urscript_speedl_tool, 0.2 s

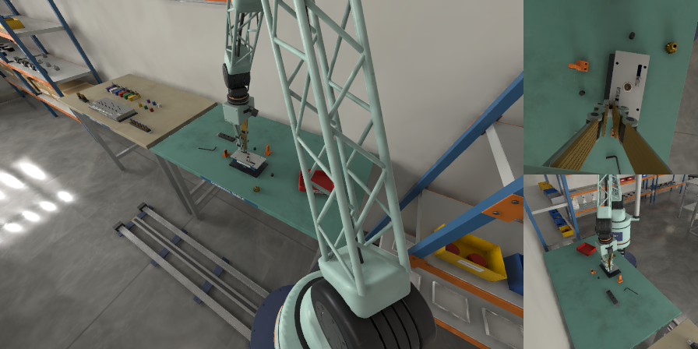R -95 605 743, 0 100 0, -53 0 -85, 9. Base. Head -21 48. Camera 686, 0 74 67, 100 0 0

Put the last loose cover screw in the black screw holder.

speedl(in_tool([0.000, 0.000, -0.021, 0.00, 0.00, 0.00]), a=5)
rq_move(246)
set_base([0.000, 0.000, 0.00])
set_head([0.00, 0.00])
